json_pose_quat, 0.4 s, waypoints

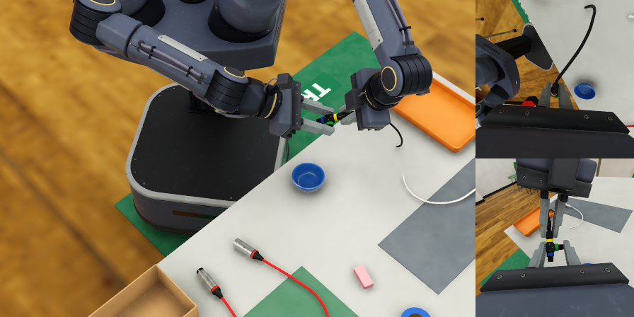R 437 384 121, -17 87 -47, 99 13 -11, 35. L 423 422 129, -28 -43 -86, 88 24 -40, 14. Camera 1423 429 1284, -59 -14 -79, -18 98 -4
{"right": {"position": [0.437, 0.384, 0.121], "rotation": [0.418, -0.587, -0.624, -0.302], "gripper": 0.035}, "left": {"position": [0.423, 0.422, 0.129], "rotation": [0.012, 0.555, 0.788, -0.265], "gripper": 0.014}}

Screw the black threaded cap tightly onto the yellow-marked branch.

{"right": {"position": [0.438, 0.384, 0.121], "rotation": [0.418, -0.587, -0.623, -0.303], "gripper": 0.019}, "left": {"position": [0.423, 0.421, 0.128], "rotation": [0.085, 0.621, 0.755, -0.192], "gripper": 0.000}}
